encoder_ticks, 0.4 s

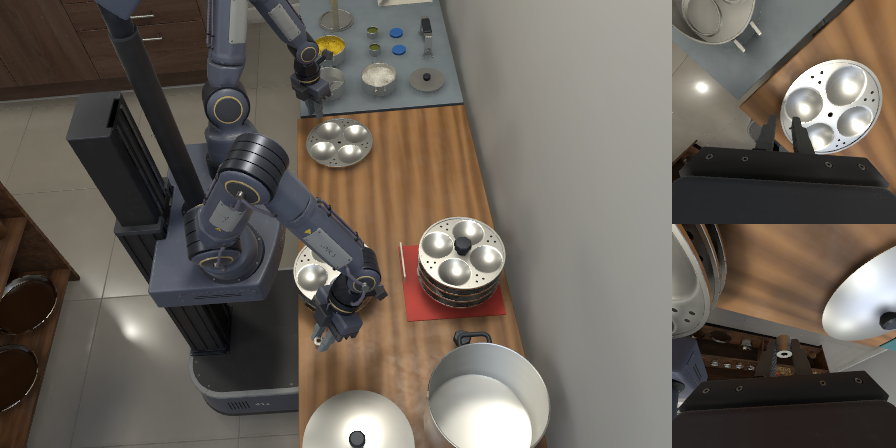R joints -7 26 -33 119 -33 57 -24, 266 -379 110, -44 -23 -87, 46 -89 0, 21. L joints 14 13 -25 134 -18 22 22, 267 354 71, 4 -5 -100, 70 -71 6, 22. Torso joints 547. Base. Camera 364 -916 1276, -4 58 -81, 100 -4 -7
1968,2339,1678,3406,1675,2692,1774,21,2208,2200,1763,3572,1848,2299,2295,22,547,0,0,2048

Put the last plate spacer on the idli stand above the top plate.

1821,2322,1744,3403,1754,2812,1896,0,2209,2201,1763,3572,1849,2299,2294,22,547,0,0,2048
